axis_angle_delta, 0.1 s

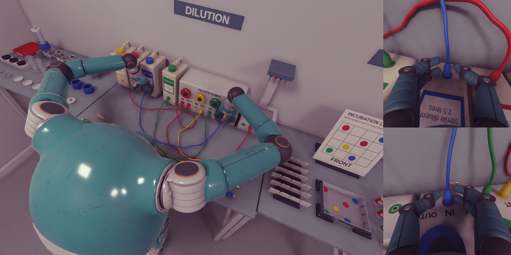R 567 -226 53, 24 12 -96, -2 99 12, 24, tips 0 -21 146, 12 20 146, -12 19 147. L 563 256 53, 26 -12 -96, -3 99 -13, 24, tips 0 21 146, 12 -20 147, -12 -20 147. Base. Camera -150 -293 784, 61 20 -76, 41 -91 8

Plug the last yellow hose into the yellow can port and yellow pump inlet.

right position: -1.3 -0.2 1.2; rotation: 0.00 0.14 -0.99 1.8; gripper: 2.4; thumb: 0.0 0.0 0.0; index: 0.0 0.0 0.0; middle: 0.0 0.0 0.0
left position: -1.2 0.1 1.0; rotation: 0.00 0.14 0.99 1.8; gripper: 2.4; thumb: 0.0 0.0 0.0; index: 0.0 -0.1 0.0; middle: 0.0 0.0 0.0
base: 0.0 0.0 0.0
